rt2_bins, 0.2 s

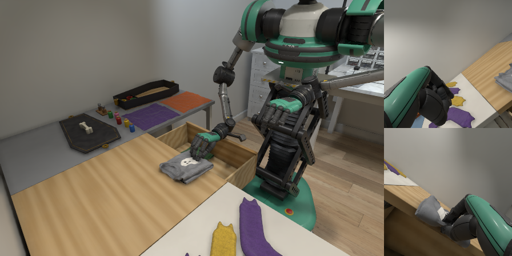R 538 -116 772, 75 0 -66, 66 1 75, 1, tips 14 36 126, 20 51 126, 4 53 126, -13 52 123, -28 49 109. L 469 117 965, 57 -10 -82, -80 14 -58, 0, tips 21 -44 80, 17 -47 124, 6 -44 74, -10 -40 66, -23 -38 60. Base. Camera 1037 405 1330, -58 -64 -50, -72 69 -5

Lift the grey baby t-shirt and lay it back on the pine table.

0 129 128 129 128 128 128 255 128 128 128 128 128 128 128 128 128 128 128 128 128 128 128 128 128 128 128 128 128 255 128 128 128 128 128 128 128 128 128 128 128 128 128 128 128 128 128 128
